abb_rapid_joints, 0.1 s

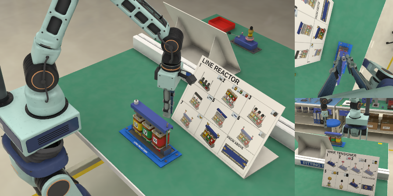R joints 21 20 -22 114 10 49 12, 355 -276 223, -1 1 -100, -87 -49 1, 16. Torso joints 410. Base. Camera -452 -1120 1165, 51 61 -61, 77 -64 0
MoveAbsJ [21.5,20.1,-22.0,113.6,9.8,48.8,11.8], vmax, fine, tool0;
g_MoveTo 16.0;
Set_torso [409.7];
Set_base [0.0,0.0,0.0];

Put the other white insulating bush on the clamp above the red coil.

MoveAbsJ [22.0,22.2,-21.3,115.2,10.9,44.7,10.9], vmax, fine, tool0;
g_MoveTo 6.2;
Set_base [-0.1,0.0,0.0];
